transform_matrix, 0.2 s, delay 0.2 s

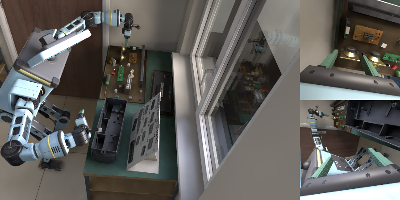R 397 -322 233, -6 85 -52, 37 -47 -80, 110. L 559 598 125, 0 0 -100, -1 -100 0, 73. Base. Camera 624 -1205 1461, 8 66 -75, 99 3 13
right matrix: 0.929 0.365 -0.060 0.397 0.240 -0.470 0.849 -0.322 0.282 -0.803 -0.524 0.233; gripper: 0.110
left matrix: 1.000 -0.006 -0.002 0.559 -0.006 -1.000 0.001 0.598 -0.002 -0.001 -1.000 0.125; gripper: 0.073
base: 0.000 0.000 0.000

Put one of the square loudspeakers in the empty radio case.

right matrix: 0.929 0.365 -0.060 0.397 0.239 -0.471 0.849 -0.322 0.281 -0.803 -0.525 0.233
left matrix: 1.000 0.003 -0.003 0.554 0.003 -1.000 0.001 0.593 -0.003 -0.001 -1.000 0.112; gripper: 0.055
